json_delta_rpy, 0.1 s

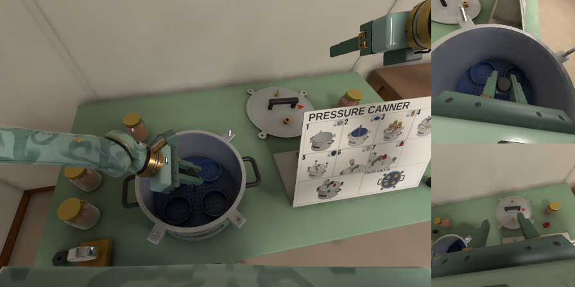R 514 -272 391, 71 18 -69, 24 -97 0, 60. L 358 50 131, 9 -72 -69, -99 -15 2, 26. Base. Head 0 56. Camera 132 0 618, 56 0 -83, 0 -100 0

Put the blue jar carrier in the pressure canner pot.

{"left": {"position": {"x": 0.0, "y": 0.3, "z": -4.2}, "grip": 0.14}}
